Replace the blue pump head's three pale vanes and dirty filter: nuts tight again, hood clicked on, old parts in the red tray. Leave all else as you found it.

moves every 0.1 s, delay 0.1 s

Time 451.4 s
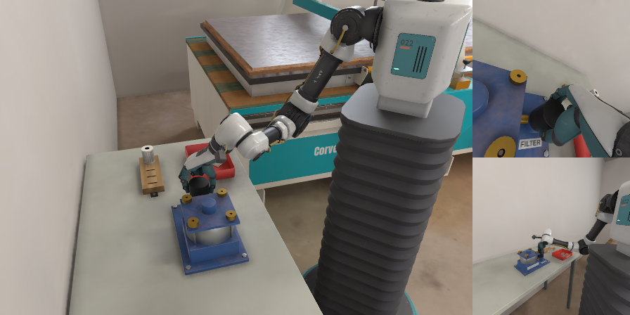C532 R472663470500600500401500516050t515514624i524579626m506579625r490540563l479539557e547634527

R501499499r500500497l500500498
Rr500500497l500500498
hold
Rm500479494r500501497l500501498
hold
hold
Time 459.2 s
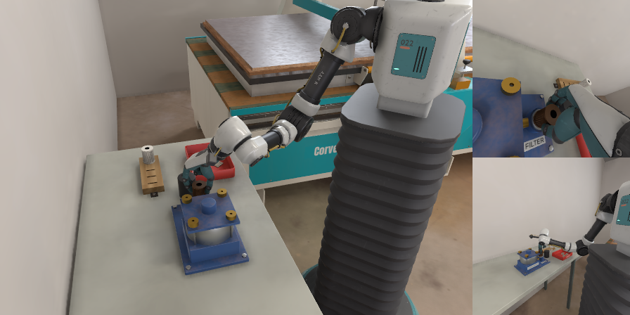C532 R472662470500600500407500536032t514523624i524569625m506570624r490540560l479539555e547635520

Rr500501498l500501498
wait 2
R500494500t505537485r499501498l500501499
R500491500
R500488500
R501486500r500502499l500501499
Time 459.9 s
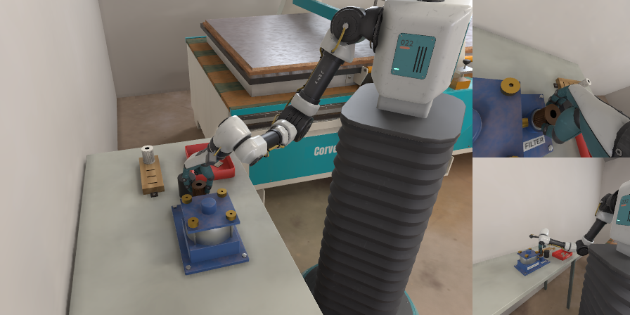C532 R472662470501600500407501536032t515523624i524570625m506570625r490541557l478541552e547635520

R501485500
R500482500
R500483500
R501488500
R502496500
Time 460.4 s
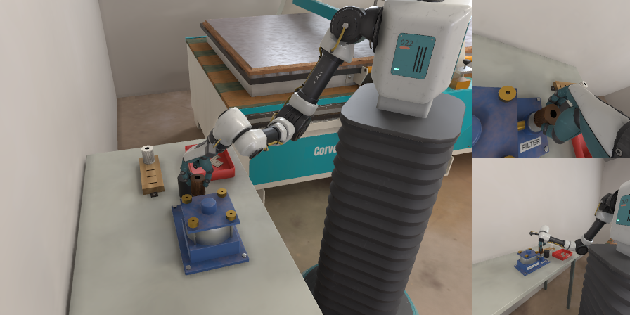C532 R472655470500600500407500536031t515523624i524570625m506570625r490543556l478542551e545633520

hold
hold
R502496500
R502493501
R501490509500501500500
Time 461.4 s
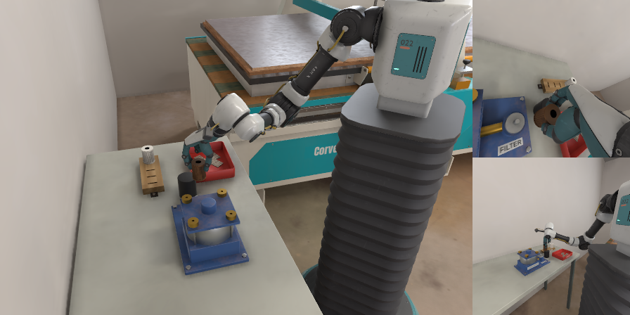C532 R471651485500600499410500543031t515523624i524570625m506570625r490543556l478542551e539629535

R499502550501516500500
R500505543501518500500
R499508539500519500500
R499512540500522499500
R499518544500528499500
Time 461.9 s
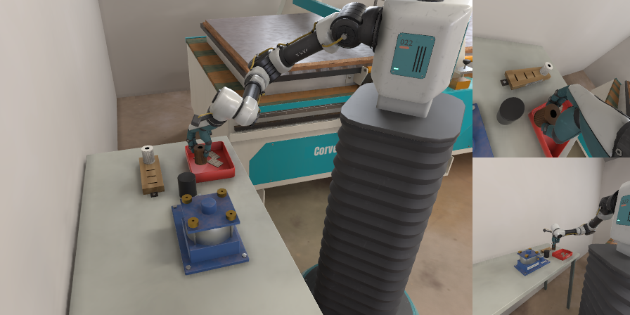C532 R470655511500600500428500570031t515523624i524570625m506570625r490543556l478542551e525604564

R499518539500527500500
R499513526500521500500
R499507515500513500500
R501503506500506500500
R501499502i497479494m500483494
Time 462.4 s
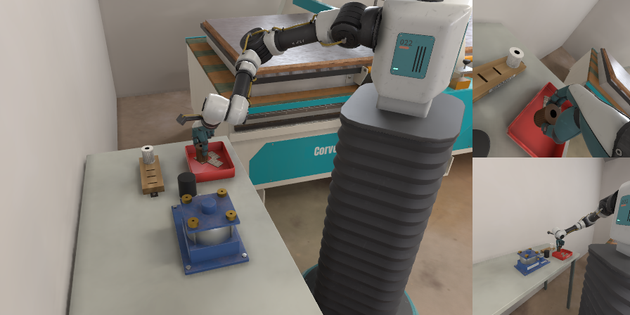C532 R469663526500600500458500591031t515524624i524570625m506570625r490543556l478542551e519586569

hold
R500498499501500500500
hold
R501499499t504535486
hold
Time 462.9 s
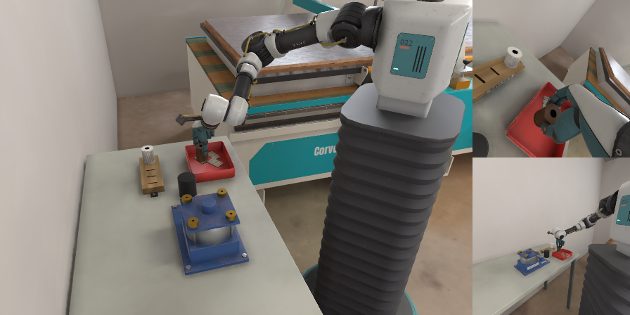C532 R469663526500600500459500591031t515524624i525570625m506570625r490543556l478542551e520589569

hold
Rt503534487i496480493
hold
hold
R501499499t504536486
hold
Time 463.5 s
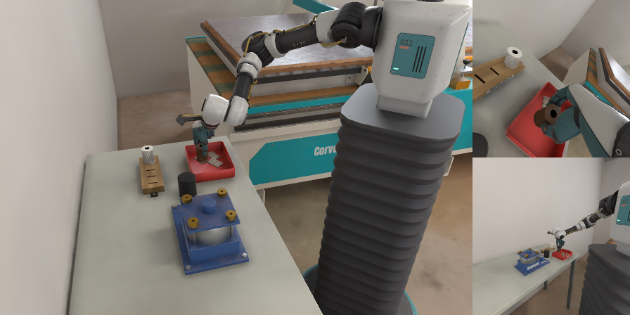C532 R470663526500600500459500591032t515523624i523570625m506570625r490543556l478542551e520589569

hold
R501498499
hold
R500502499
R500509499
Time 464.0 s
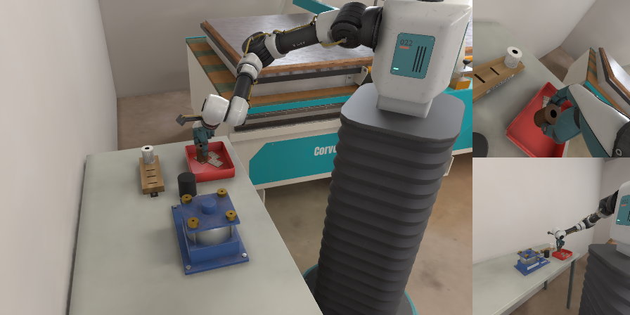C532 R470663526500600500459500591032t515524624i523570625m505570625r490543556l478542551e520590569

R500516498
R500519498
R501518499
R501516499
R501511499t503536485i498479493
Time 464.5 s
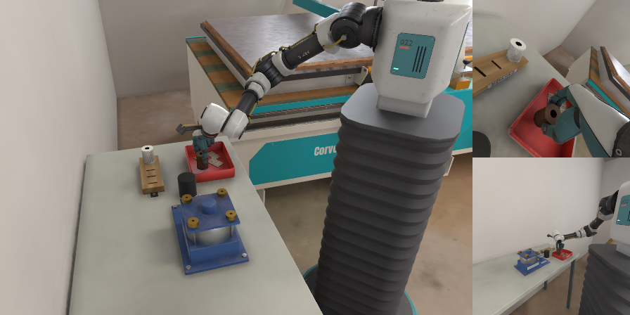C532 R469673526500600500459500591032t515524624i523570625m505570625r490543556l478542551e531611564

R501504499
hold
hold
Rt502528491i499484496m500486495
R500499499500501500500t500510498i500495499m500495499
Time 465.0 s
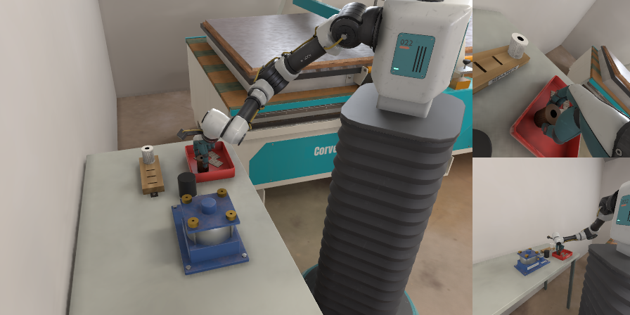C532 R469675526500600500459500591032t515524624i523570625m505570625r490543556l478542551e532612563

Rt500499500i500501500m500501500
Rt500497500i499503500m500503500
Rt500496500i499505500m500505500
Rt501490500i500511500m500511500r500498504l500499504
Rt501492500i500507500m501507500r500499504l500499503
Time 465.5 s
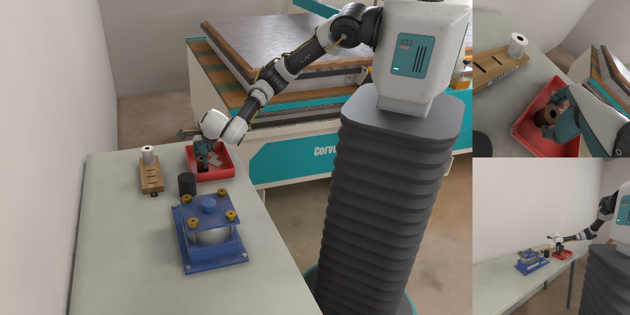C532 R469675526500600500460500592041t514519624i523575625m505575625r490543556l478542551e532613563

Rt500496500i501503500r500498507l501498505
R501497500l500500503
R501491500r500500503l500501503
R501484499r500500502l500500502
R501481499r500500502
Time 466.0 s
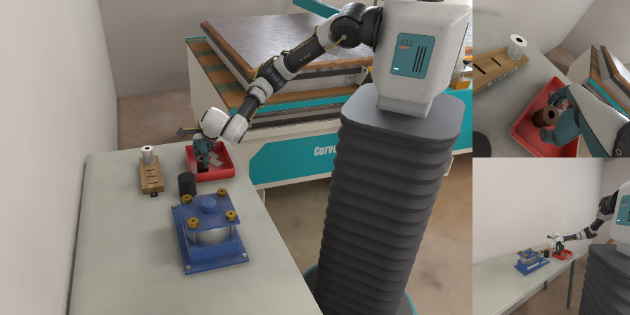C532 R469673526500600500460500592053t515513624i524580625m506581625r490541563l478541557e531611564

R499481499500499500500
R493483500500497500500r500500502l501500501
R485485502500494500500
R474486504500490500500l500500501
R464486505500487500500l500499501
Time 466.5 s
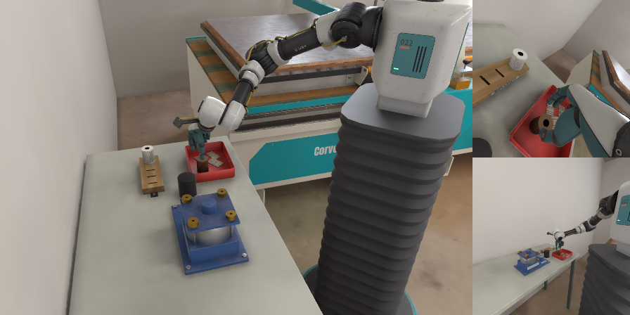C532 R465665527500600500454500589052t515513624i524580625m506581625r490540566l479540559e523597568

R455487507500485500500
R447487508500483500500
R444488509500481500500
R446490509500481501500
R453494508500484501500
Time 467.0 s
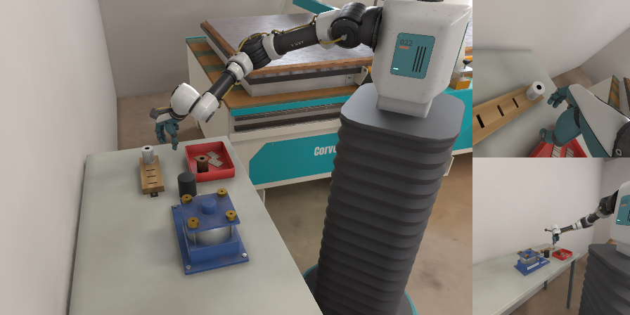C532 R437659531501600500429501571052t515513624i524580625m506581625r490540566l479539560e517589565

R462497506500487501500
R474501503500490501500
R483503502500492501500
R492503500
R497501500
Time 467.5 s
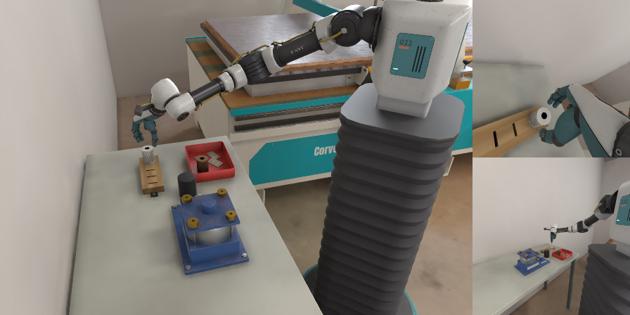C532 R420659534501600499416501555052t515513624i524580625m506581625r490540566l479539560e516599554

hold
hold
hold
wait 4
R503497500
hold
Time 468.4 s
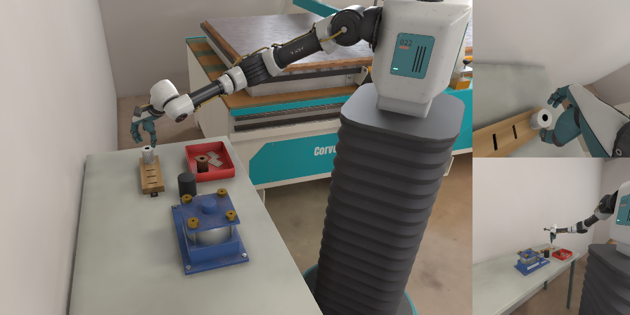C532 R420659534500600500416500555052t515513624i524580625m506581625r490540566l479539560e516601552

hold
hold
R502505503
R502512505
R502516504501499500500
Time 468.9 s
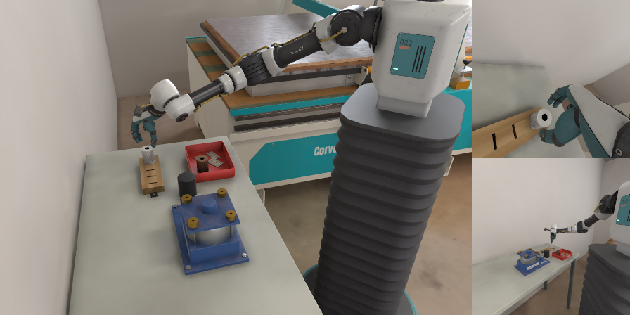C532 R420661535500600500416500555052t515513624i524580625m506581625r490540566l479539560e517602552

R502516501
R501515500500500500500
R501512499t500506500i500494500m500494500
R502507499t500512500i500488500m500488500
R502502500t500512500i500488500m500488500
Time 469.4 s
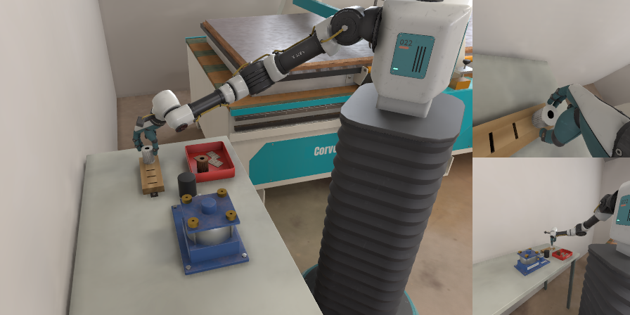C532 R420669535501600500416501554050t515514624i524579626m506579625r490540566l479539560e518607547

R502499500t501504500i500498500m500498500r500500499
Rt502514497i499495498m500496498r500500497l500500498
Rt503526493i498489497m499491496l501500497
Rt503529491i498485496m499487495r500500497
R502497500t502530491i498482496m499485495r500500497l501501497
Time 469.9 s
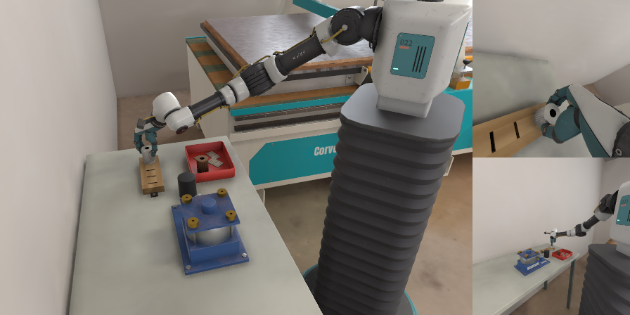C532 R420670536500600500416500554034t515523624i524572625m506571625r490540564l479539558e518607546

R502490500m500485495r500500497
R502483499t502529490r500500497l500500498
R506479493t503530490r500500497l500500498
R513480486500499500500
R520481477r500501497l500501498
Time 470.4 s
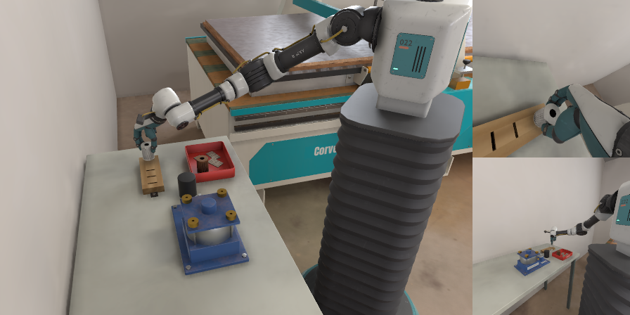C532 R421665534500600500416500554033t515523624i524571626m506570625r490540560l479540554e518604551

R526482469500499500500
R532484460500498500500
R537486454500498500500m500486495r499501499l500501499
R539489451500498499500
R540491449500497499500
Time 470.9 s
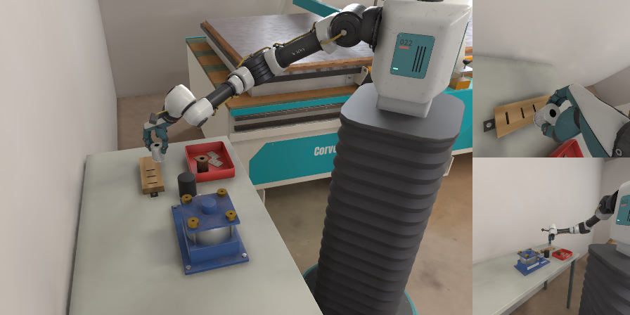C532 R435657517499600500415499552033t515523624i524571626m506570625r490541557l478541552e520603557

R540493449r500501499
R540493448499498499500
R540494448499498499500
R539496450500497500500
R537498453
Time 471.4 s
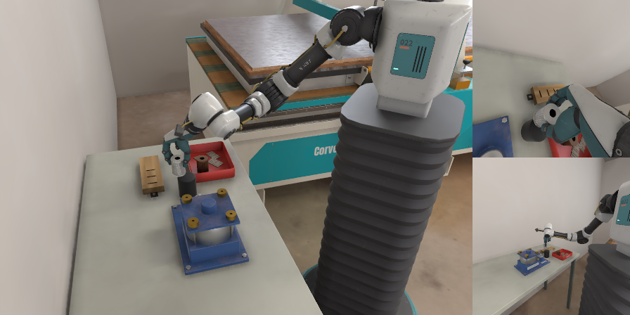C532 R457654490500600500413500548033t515523624i524571626m506570625r490543556l478542551e530622538

R533500458500498500500
R525502469
R517503480
R508502491
hold
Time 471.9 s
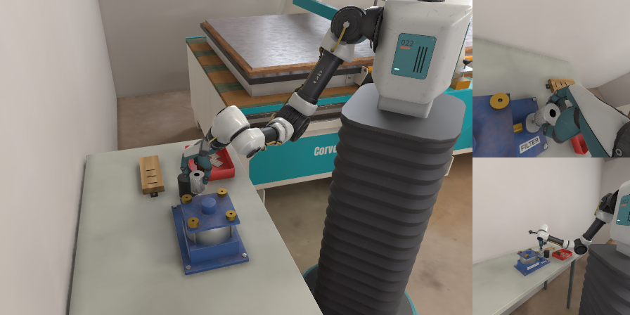C532 R472654470500600500411500546033t515523624i524571626m506570625r490543556l478542551e544633516

hold
R501498500500499500500
hold
hold
R502501501498500500500
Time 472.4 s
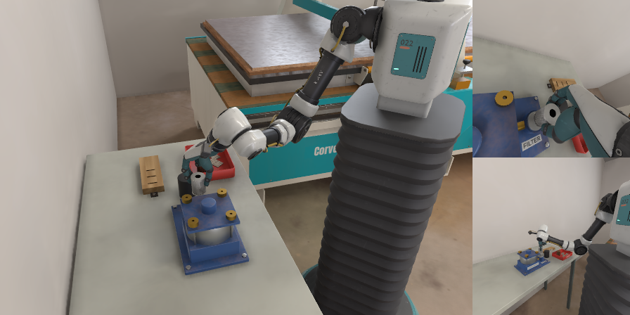C532 R472655470500600500411500545033t515523624i524571626m506570625r490543556l478542551e545633516

R503503501497500501500
R502506502
R501508501
R501505500
hold
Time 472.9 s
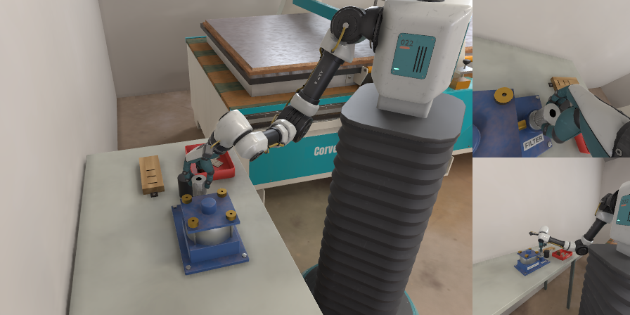C532 R473658470499600497411501545033t515523624i524571626m506570625r490543556l478542551e546634518

hold
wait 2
R501499499
hold
hold
R501503500
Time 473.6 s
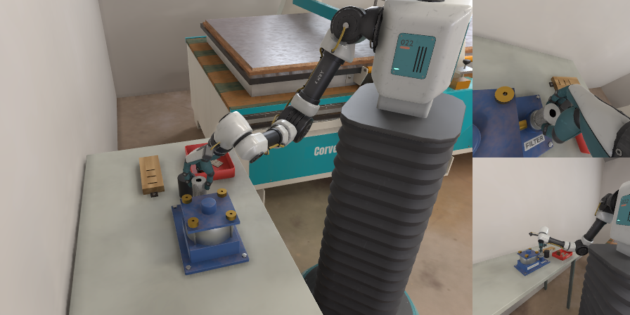C532 R473658470499600497411501545033t515523624i524571626m506570625r490543556l478542551e546634518

R501508500
R501510500
R501511500
R501513500
R501514500
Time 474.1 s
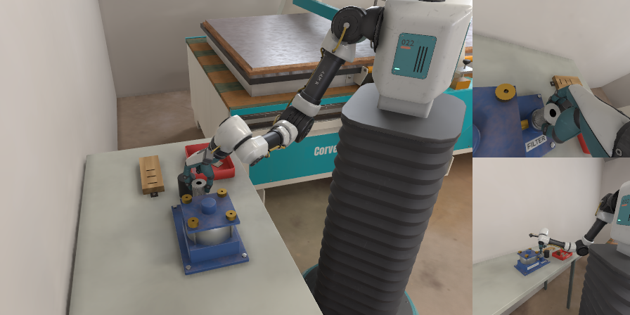C532 R473662470499600497411500545033t515523624i524571626m506570625r490543556l478542551e547635518

R501513500
R502515500
hold
hold
hold
R502507500
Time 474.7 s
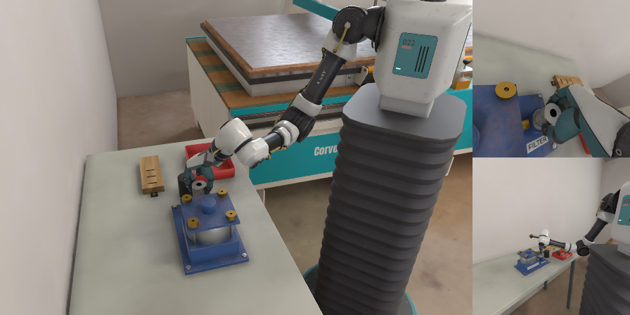C532 R473663470498600497411499545033t514522624i524570625m506570624r490543556l478542551e547635519

R502501500
R502499499
R502497500
R502497500
Rt503528491i498486496m499488496
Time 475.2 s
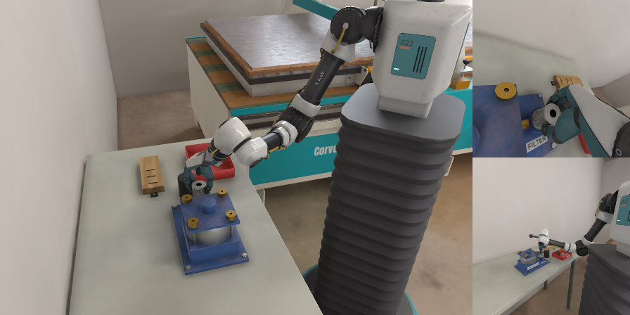C532 R473663470499600497411501545033t514522624i524570625m506570624r490543556l478542551e547635519

Rt503522494i498489497m500491497
Rt503524494i498488497m500490497
Rt502519496i498490498m500492498
Rt500507499i500497499m500497499
R501497500500501500500t500499500i500501500m500501500
Rt500497500i500503500m500503500
Rt500495500i500505500m500504500
Rt500491500i499509500m500510500r500500503l500499501
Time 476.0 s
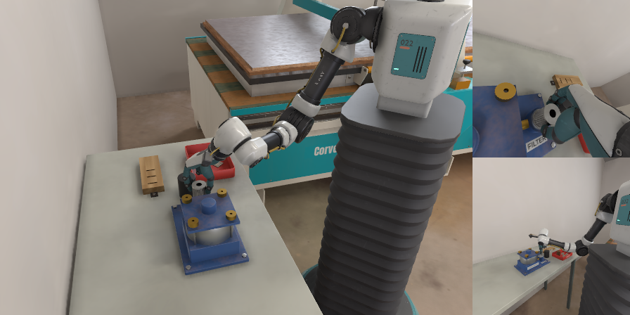C532 R473662470499600498411501546039t514519624i525573626m506573625r490543556l478542551e547635518

Rt500493500i499506500m500507500r500499504l501498505
Rt501497500r500498507l500499504
Rr500499504l500499503
R502498499r500501503l500500502
R502491500r500500502
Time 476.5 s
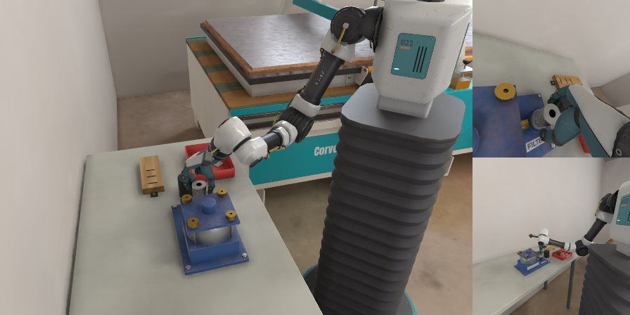C532 R473662470499600498411501546052t515513625i524580626m506580625r490541563l478540556e547635518

R501484500r500500502l501500502
R501481500
R501481500r500500502l500500502
R498484506500499500500r500499501
R493487513500498500500t500494500i500506500m500506501r500499501l500500501
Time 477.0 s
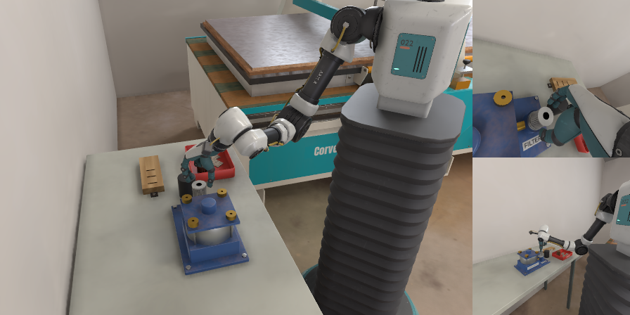C532 R473654470499600497411501546052t515513625i524580626m506580625r490541565l478540559e545634518

R487494524501497500500t500492500i500508500m500508501
R482501534501496500500m500507500
R480511540501495500500
R480517541501495500500
R485516531501496500500
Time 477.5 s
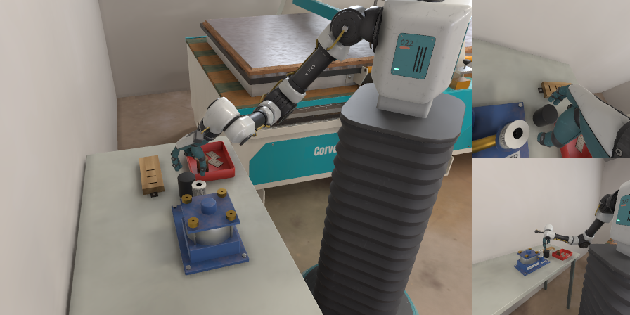C532 R463656487500600499408500539068t515505625i524588626m506588625r490540566l478539559e536627538

R491512518
R496507508501499500500
R499502502
R500499500
hold
